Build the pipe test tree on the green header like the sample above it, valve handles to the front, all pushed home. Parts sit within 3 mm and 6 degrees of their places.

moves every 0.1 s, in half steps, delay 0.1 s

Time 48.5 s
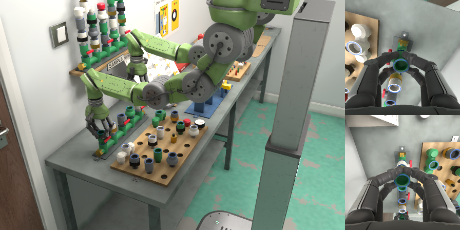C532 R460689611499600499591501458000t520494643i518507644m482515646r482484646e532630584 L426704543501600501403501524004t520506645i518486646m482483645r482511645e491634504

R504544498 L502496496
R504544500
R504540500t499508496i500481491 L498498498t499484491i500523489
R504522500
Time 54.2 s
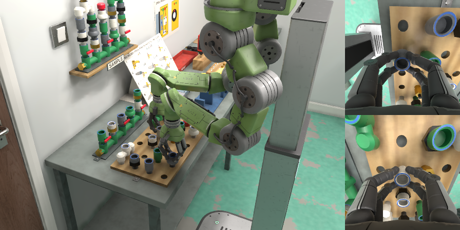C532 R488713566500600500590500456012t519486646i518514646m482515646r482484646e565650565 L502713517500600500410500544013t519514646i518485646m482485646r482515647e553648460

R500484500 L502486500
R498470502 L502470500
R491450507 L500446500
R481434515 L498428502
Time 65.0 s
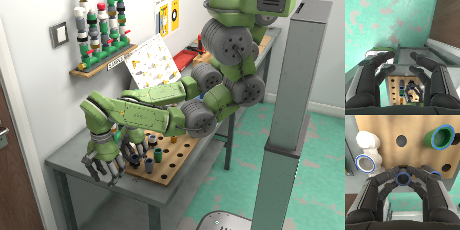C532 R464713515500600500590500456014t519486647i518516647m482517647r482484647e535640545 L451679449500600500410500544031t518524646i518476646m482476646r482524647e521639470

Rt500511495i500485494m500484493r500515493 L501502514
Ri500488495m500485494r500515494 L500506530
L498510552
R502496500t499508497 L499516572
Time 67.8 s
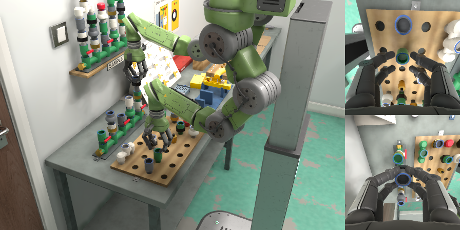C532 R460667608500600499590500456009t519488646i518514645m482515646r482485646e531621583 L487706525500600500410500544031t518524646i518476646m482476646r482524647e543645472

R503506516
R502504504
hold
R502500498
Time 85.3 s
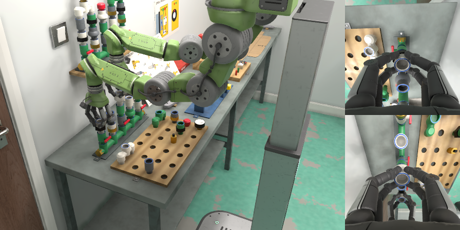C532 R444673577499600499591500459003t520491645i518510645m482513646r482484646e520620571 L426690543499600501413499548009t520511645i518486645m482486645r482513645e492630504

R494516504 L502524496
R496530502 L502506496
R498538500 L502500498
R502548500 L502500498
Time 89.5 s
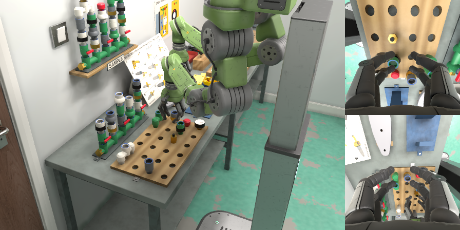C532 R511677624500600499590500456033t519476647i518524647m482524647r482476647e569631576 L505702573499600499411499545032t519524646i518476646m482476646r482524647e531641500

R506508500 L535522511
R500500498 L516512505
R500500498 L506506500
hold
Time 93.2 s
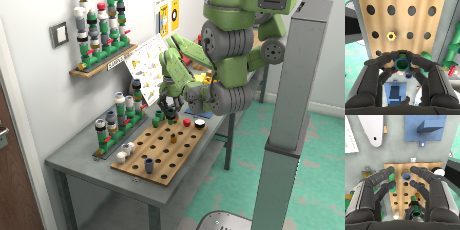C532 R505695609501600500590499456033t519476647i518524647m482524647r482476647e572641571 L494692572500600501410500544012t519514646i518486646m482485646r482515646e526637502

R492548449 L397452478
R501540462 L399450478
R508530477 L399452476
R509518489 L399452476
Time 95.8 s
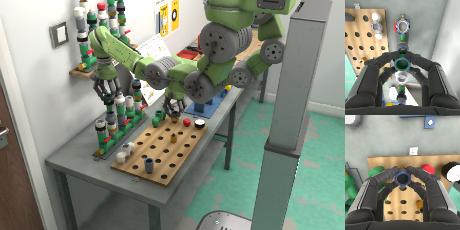C532 R505713599500600500590500456015t519485647i518516648m482517647r482484647e575647568 L435668560500600500410500544012t519514646i518486646m482485646r482515646e494620512

Rt500509496i500487494m500488495r500513494
Rt500511495i500483493m500484494r500516493
hold
Ri500486494
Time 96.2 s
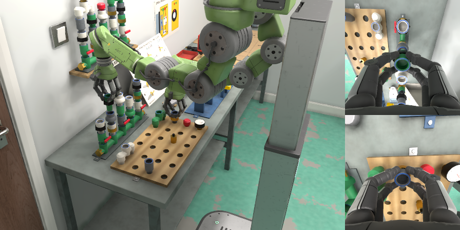C532 R505713599500600500590500456009t519489645i518513646m482515646r482485646e575647568 L435669560500600500410500544012t519514646i518486646m482485646r482515646e494620512

Rt499505498i500491496m500491496r500511496
hold
R502486498
R500468498
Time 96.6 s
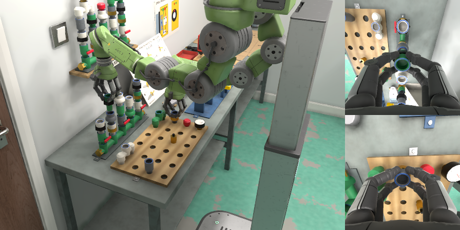C532 R505712599500600500590500456009t519488646i518514646m482516646r482485646e575646568 L435669560500600500410500544012t519514646i518486646m482485646r482515646e494620512

R498444498
R494426498
R478416496t499506498i500489496m500489496r500512495
R458416495t499507497i500487495m500487495r500514494
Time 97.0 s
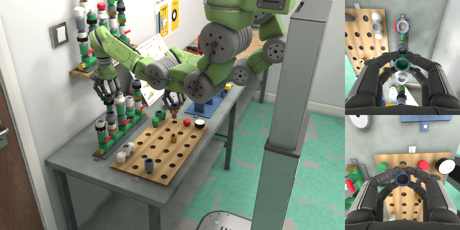C532 R503699599500600500590500456009t519488646i518514646m482516646r482485646e574643568 L435668560500600500410500544012t519514646i518486646m482485646r482515646e494620512

R434424493t499508497i500486495m500486495r500515494
R421434490
R413442489
R413444489i500486494
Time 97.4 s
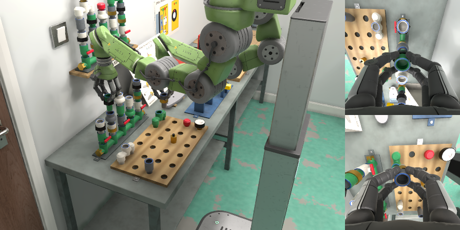C532 R487685598500600500590500456008t519489646i518513646m482515646r482485646e559636573 L435669560500600500410500544012t519514646i518486646m482485646r482515646e494620512

R415444488
R415444488 L504498498
R413444487
R415446490
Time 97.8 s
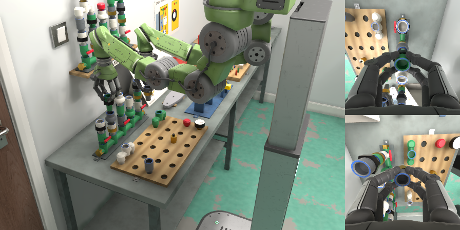C532 R469674595501600500590499456008t519489646i518513646m482515646r482485646e541627576 L435669560500600500410500544012t519514646i518486646m482485646r482515646e495620512

R418452492
R426462492
R446484492
R468502494
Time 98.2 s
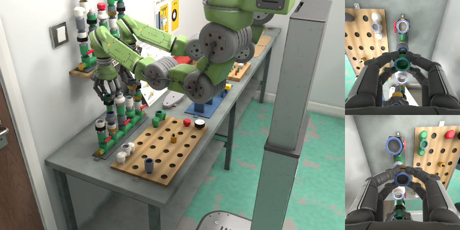C532 R453667594501600500590499456008t519489646i518513646m482515646r482485646e527619577 L435669560500600500410500544012t519514646i518486646m482485646r482515646e495620512

R488510497
R498504500
R504502500 Lt500493497
hold
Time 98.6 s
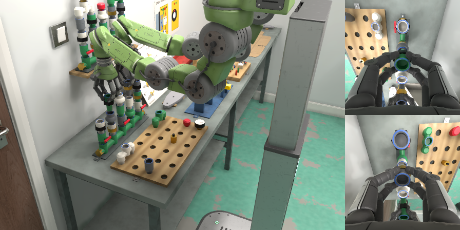C532 R451668594500600500590500456008t519489646i518513646m482515646r482485646e526619577 L435669560500600500410500544012t519514646i518486646m482485646r482515646e495620512

hold
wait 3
R504498500
hold
hold
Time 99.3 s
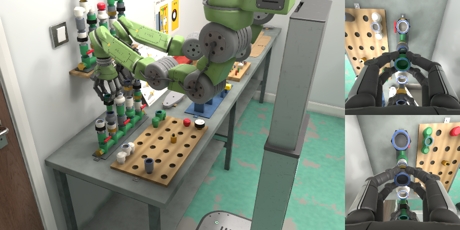C532 R452669594500600500590500456008t519489646i518513646m482515646r482485646e526619577 L435669560500600500410500544012t519514646i518486646m482485646r482515646e495620512

hold
R502506500498498502500t499513494i500480491m500479491r500522490 L500506498500504500500t499488495i501520490m501520490r501479490
R504514500496494502500t499515493i500476488m500476489r500525488 L500514498500508500500t499485493i501523488m501524488r501476488
R504524500t499515492m500476488r500526487 L502524498
R502526500 L502528498m501523489r501475488
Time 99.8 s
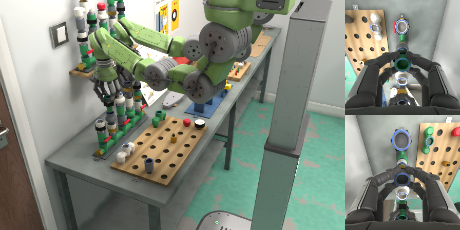C532 R452672594500600498591499458006t519490645i518512646m482514646r482486646e527621578 L435672560500600500412500547009t519513645i518487645m482486645r482514646e494621512

R502518500 L502532498t499486494i501522490m501523489r501475488
L502534498i501522490m501523489r501475488
L502536498
L504544496t499486493r500476488
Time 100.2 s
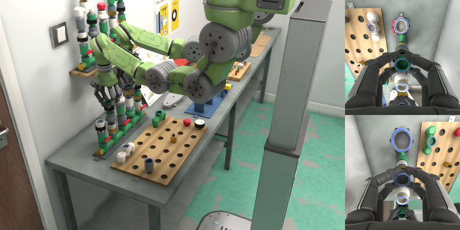C532 R452674594499600498591500458005t519490645i518512646m482514646r482486646e527622578 L435676560499600501412499547009t519512645i518487645m482486645r482514645e495623512

L502546496
R496506502500500500500 L502542496
R496518502 L502524496
R496530502 L502504496
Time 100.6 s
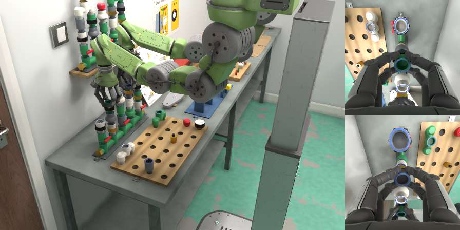C532 R452675594498600498591501459005t520491645i518512646m482514646r482486646e527623578 L435676560499600501412499547009t519512645i518487645m482486645r482514645e494623512

R498538502 L502500496
R504544498 L502498496
R508546499
R506542498
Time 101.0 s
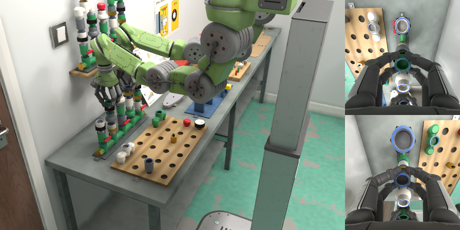C532 R451676594497600498591502458005t520491644i518512644m482514644r482486645e527624578 L435676560500600501412500547008t519513645i518488645m482487645r482515646e494623512

R506524500 L498498500
R506504498
R506496500 L498496500
R506492498 L500492498
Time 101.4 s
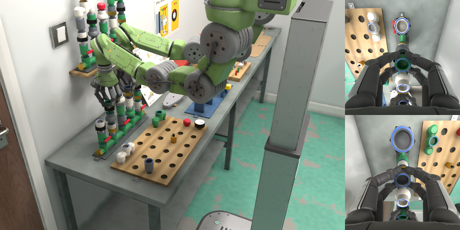C532 R451676594499600498591500458005t520491644i518512645m482515645r482486645e527623578 L435676560500600500412500547009t519512645i518488645m482487645r482514645e495623512

R504492498
hold
hold
R504496500t499513494r500525488 L500496496m500522489r500476489
R504498500t499506496i500485493m500484493r500518492 L500498496t499492496i500514493m500515493r500484493
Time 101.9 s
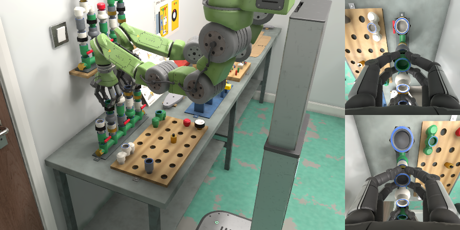C532 R451676594499600498591500459005t520491644i518512645m482514645r482486646e527624578 L435676560500600500412500547009t519512645i518488645m482487645r482514645e495623512

Rt499495500i500500499m500498499r500502498 Lt499503500i500500499m500501499r500498499
Rt499487502i500511501m500508501r500492500 L500498498t499511501i500490501m500491501r500508501
R502498500t499486502i500513501m500510501r500491500 Lt499511501i500488501m500490501r500509501
R502494500t499487502i500513502m500510502r500491501 L502494498t500510501i500488501m500490501r500510501
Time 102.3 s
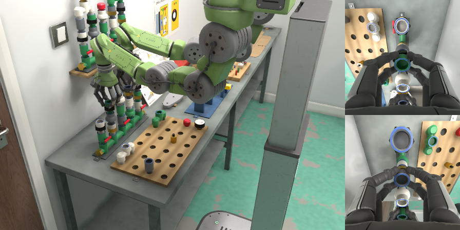C532 R452675594499600498591500458024t519480646i518520646m482520646r482480646e527623578 L435676560500600500412500547025t518521646i518480646m482480646r482520646e495623512

R502486498t500495501i500505501m500505501r500495501 L502482498t500503501i500494501r500505501
R504470498t500499500m500501500r500499500 L504468498i500499500m500498500r500501500
R510448499t500502500i500499500r500501500 L506448494m500501500
R522436498i500499500 L515438485m500501500
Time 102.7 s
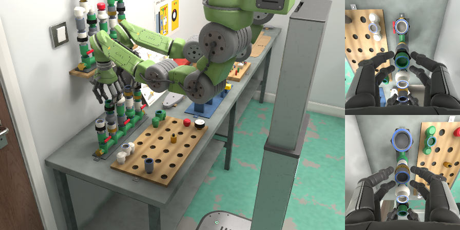C532 R452670594499600498591500458034t519475647i518525647m482524647r482476646e527621578 L435670559500600500412500547033t518524647i518475646m482475646r482525647e495621512

R554466498500502498500 L535464461i500501500
R585510496 L555504438500498500500
R601546496 L564538427
R603558496e591548485 L564552429e558558446
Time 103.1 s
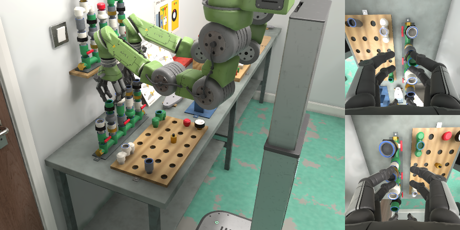C532 R466669594499600498591500458032t519476647i518524647m482524646r482476646e540625576 L444668549499600501411499547032t518524647i518476646m482476646r482524646e504624503

R601568496502500498500e592544483 L562562428
R596568497e590546481 L559562430498498498500e534532469
R594568497e549526490 L557560430e564544447
R596568497500502498500 L560562428
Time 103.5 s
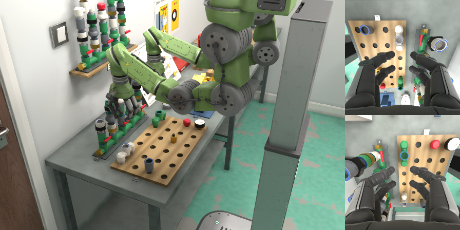C532 R486683593500600499591500458032t519476647i518524647m482524646r482476646e559634572 L456680535500600500411500546032t518524647i518476646m482476646r482524646e517635491

R599566495 L562562428
R599564495 L559558430
R596566497 L559560430498498500500
R592568497 L559562432
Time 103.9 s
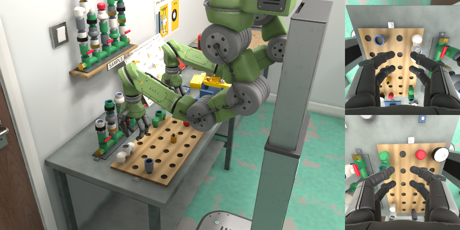C532 R506696593499600499590500457032t519476647i518524647m482524646r482476646e578640566 L468693520500600500411500545032t518524647i518476646m482476646r482524646e533643480

R578568498500502498500 L553556438500498500500
R560564499 L546552445
R538552499 L533542460
R518538499502500500500 L522530476
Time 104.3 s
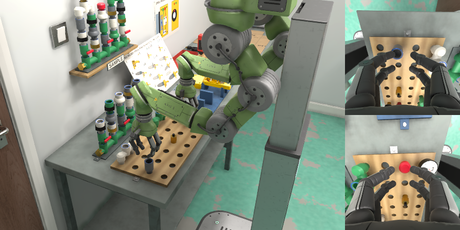C532 R519709592500600499590500456032t519476647i518524647m482524646r482476646e589644562 L477704509500600501410500545032t518524647i518476646m482476646r482524646e545647473

R506524498 L511516489
R502512498 L504508496
hold
hold
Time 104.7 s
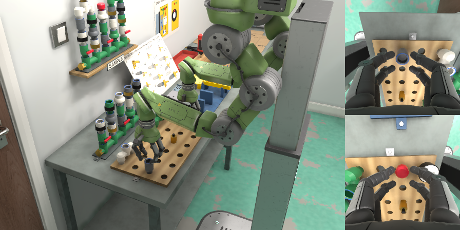C532 R519712592500600500590500456032t519476647i518524647m482524646r482476646e590645561 L478706507500600500410500545032t518524647i518476646m482476646r482524646e547647472

hold
hold
L500500498500498500500
L502500500
R500500500
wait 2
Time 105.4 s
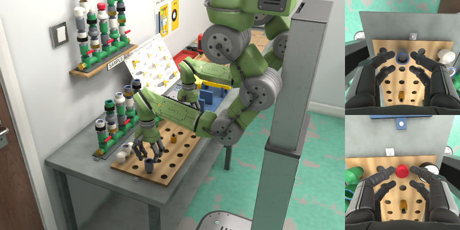C532 R519712592500600500590500456032t519476647i518524647m482524646r482476646e590645561 L479706508500600500410500544032t518524647i518476646m482476646r482524646e547647472

hold
R500518500t500505500i500495500m500496500r500505500 L502518500t500495500i500504500m500505500r500495500
R502536500 L502536502
R502538500t500505500i500495500m500496500 L502538502t500494500i500505500
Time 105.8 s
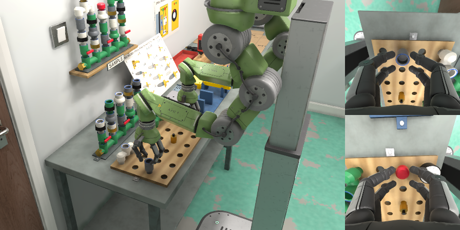C532 R519716592500600500590500456025t519480647i518521647m482522646r482479646e590646562 L479710508500600500410500544026t518521647i518478646m482479646r482521646e547648472

R500524500t500505500i500495500m500496500r500505500 L500524500t500495500i500505500m500505500r500495500
R500512500t500505500i500495500m500496500r500504500 L500512498t500495500i500504500m500505500r500495500
R502504500t500505500i500495500m500496500r500505500 Lt500495500i500504500r500495500
Rt500505500i500495500m500496500r500505500 Lt500497500i500505500m500505500r500495500
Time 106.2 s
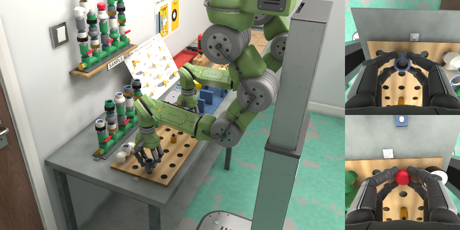C532 R519720592500600500590500456015t519485647i518516647m482518646r482484647e589647562 L478713508500600500410500544017t518515647i518483647m482483647r482516647e547649472

Rt500502499i500497499m500498499r500502499 Lt500498499i500502499m500503499r500498499
Rt500505497i500491496m500492497r500507497 Lt500494497i500508497m500508497r500492497
Rt500509496i500486494m500487495r500513495 Lt500490495i500513494m500513494r500487494
Rt500510495i500485493m500486494r500514494 Lt500489496i500514495m500515494r500485494
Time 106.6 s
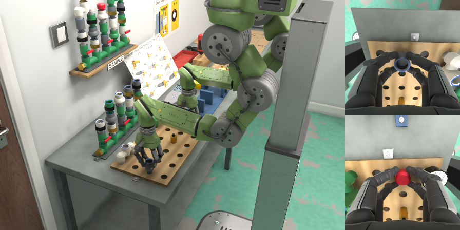C532 R519720592500600500590500456011t519487646i518514646m482516646r482485646e589647562 L479714508500600500410500544013t519514646i518484646m482485646r482515646e547649472

Rt500510496i500486494m500487495 Li500514495
Lm500513495
R502496500 L502496500r500488495
R500486500t499508497 L500484500
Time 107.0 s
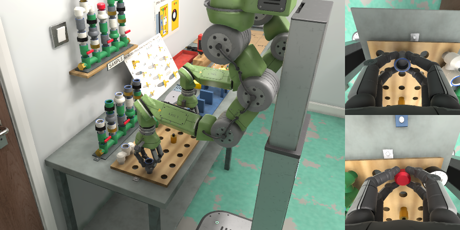C532 R519719592500600500590500456010t519487646i518514646m482515646r482486646e589647562 L479713508500600500410500544011t519512646i518485646m482486646r482513645e547649472

R498470498 L498470502
R490448495 L491448507
R478432494 L481432515
R455424491 L460424527
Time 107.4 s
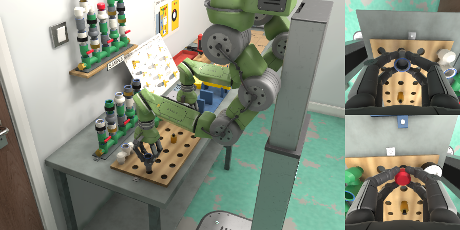C532 R517710592500600500590500456010t518487646i518514646m482515646r482486646e588645562 L477704509500600500410500544011t519512646i518485646m482486646r482513645e545647473

R435426487 L441426540
R419432484 L426432549
R413438483 L420438554
R411438483 L418440556
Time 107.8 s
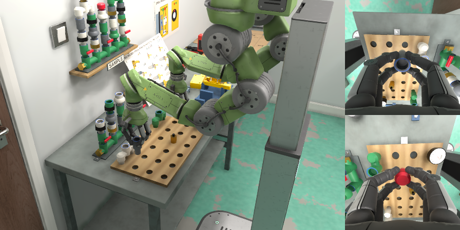C532 R502696589500600500590500456010t518487646i518514646m482515646r482486646e575641567 L463690519500600500410500544011t519512646i518485646m482486646r482513645e529642482

R413438481 L420440554
R413438481 L422438552
R413438481 L424438554
R413438481 L422438554
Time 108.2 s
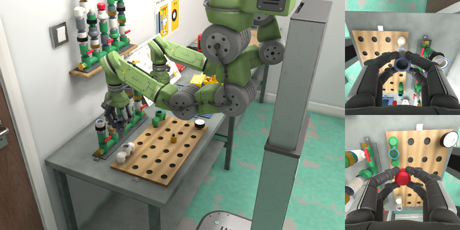C532 R483684585500600500590500456010t518487646i518514646m482515646r482486646e557635570 L446678530500600500410501544011t519512646i518485646m482486646r482513645e511633493

R413438481 L422442554
R413438481 L428448549
R413438481 L437460543
R415438482 L456482531
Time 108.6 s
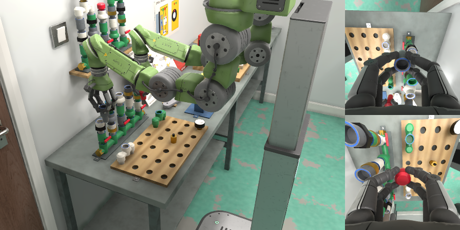C532 R465671582501600500590499456010t518487646i518514646m482515646r482486646e539625571 L430668541501600500410501544011t519512646i518485646m482486646r482513645e495622502

R417440482 L475502518
R421446482 L491510507
R429456483 L500506502
R449478488
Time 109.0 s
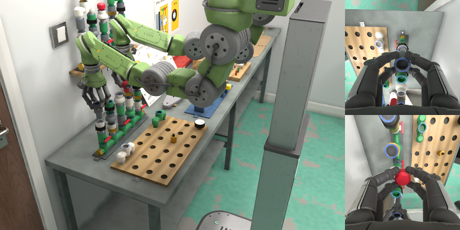C532 R448661578501600500590499456010t518487646i518514646m482515646r482486646e523614570 L427669543500600500410500544011t519512646i518485646m482486646r482513645e492621504

R468500494 Li501513495m501512496r501489496
R488510497
R498506500 Li501513495m501512496r501489496
Lt498491496i501513495m501512495r501488495
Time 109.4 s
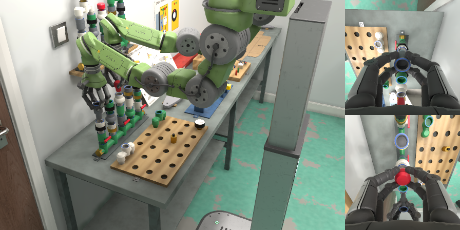C532 R443661577500600500590500456010t518487646i518514646m482515646r482486646e519612570 L427669543500600500410500544011t519512646i518486646m482486646r482513646e492621504

R504500500 Li501513495m501512495r501488495
Li501513495m501512495r501488495
Lt499491496i501512495m501512495r501488496
Li501512495m501512495r501488496
Li501512495m501512495r501489496
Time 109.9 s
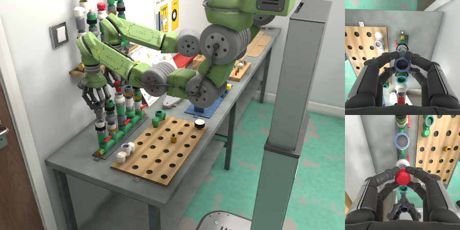C532 R443662577500600500590500456010t518487646i518514646m482515646r482486646e519613570 L427669543500600500410500544011t519512646i518486646m482486646r482513646e492621504

Li501512495m501512495r501488495
R506498500 Li501512495m501512495r501488495
L504498500i502512495m502512495r502488495
Li502512495m502512495r502489495
Li502512495m502512495r502489495
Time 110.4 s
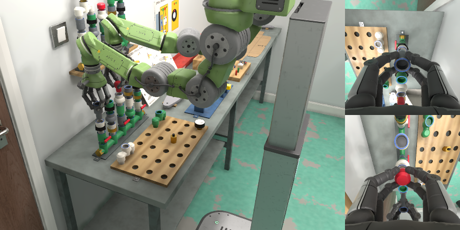C532 R443662577500600500590500456010t518487646i518514646m482515646r482486646e519613570 L427669543500600500410500544011t519512646i518486646m482486646r482513646e492621504

Li502512495m502512495r502489495
R502502502t500514494i500481492m500481492r500520491 L504502500500502500500t499486493i502519491m502519491r502482492
R502510502t500516492i500477489m500477489r500524488 L502508498502506500500t499484492i502522489m502522489r502478490
R502518502t500516492 L502518498i502523489m502523489r502478490
R504528500m500477489 L502528498i502523489m502523489r502478489
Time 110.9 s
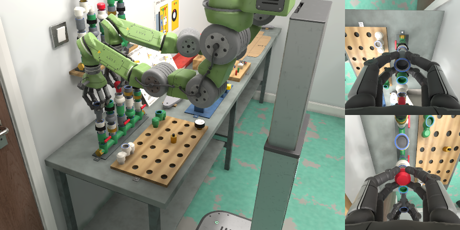C532 R443663577500600500590500456009t519488645i518513646m482515645r482487645e519614570 L427670543500600501411499546010t519512646i518486645m482487646r482513645e492623504

R504524500i500476489 L504534498i502523489m502522489r502478489
R504514500 L504534500i502523489m502522489r502478489
L504534500500500502500i502523489m502522489r502478489
L504538500i502523489m502522489r502478489
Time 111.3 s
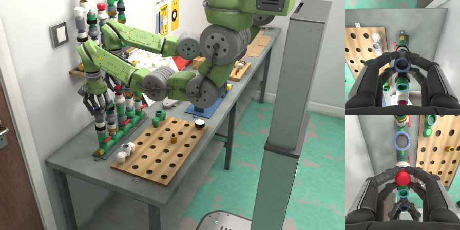C532 R443667577500600500590500456008t519489645i518513646m482515645r482487645e520616570 L426676543500600501411499546010t519512646i518486645m482487645r482513645e493626504

L504546498
hold
R496510504 L502532498
R496522504 L502512498
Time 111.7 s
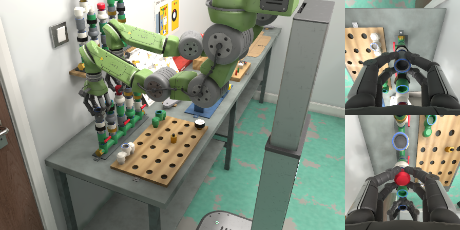C532 R444667577499600500590501456006t520490645i518512646m482514645r482486645e519616570 L427677543498600501411498546010t519511645i518485645m482487645r482512645e492626504

R498534502 L502500498
R502540502 L504498498
R506548502 L504498498
L500498500
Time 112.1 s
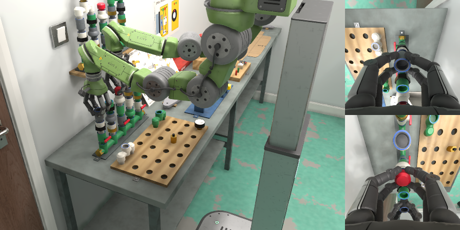C532 R443669577498600500590501456004t520492644i518512645m482514644r482487644e519618571 L427676543499600501411499546009t520512646i518487645m482488645r482513645e493626504

R506532504 Li500520490m500520490r500477488
R506510504
R504498502 L500498502
R504492502 L500494500
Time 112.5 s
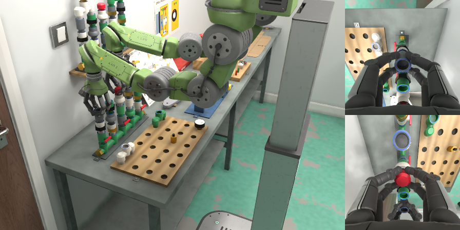C532 R443669577499600500590500456004t520492644i518512645m482514644r482487644e519617571 L427676543499600501411499546010t520512646i518486645m482488645r482513645e493626504

R504492502
R504492502
hold
hold
